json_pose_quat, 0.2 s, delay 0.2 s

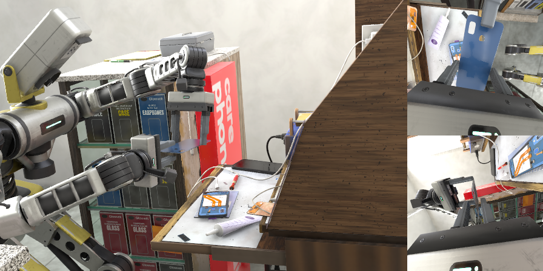R 525 -139 180, 17 98 -9, -1 -9 -100, 26. L 542 -47 182, -5 -28 -96, -98 18 0, 71. Camera 979 -1195 523, -32 91 -26, 95 30 -9
{"right": {"position": [0.525, -0.139, 0.180], "rotation": [0.672, -0.735, 0.063, -0.060], "gripper": 0.026}, "left": {"position": [0.542, -0.047, 0.182], "rotation": [0.112, 0.634, -0.760, 0.093], "gripper": 0.071}}

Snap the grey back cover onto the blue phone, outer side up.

{"right": {"position": [0.527, -0.168, 0.162], "rotation": [0.622, -0.776, 0.088, -0.057]}, "left": {"position": [0.543, -0.045, 0.157], "rotation": [0.104, 0.660, -0.738, 0.089], "gripper": 0.067}}
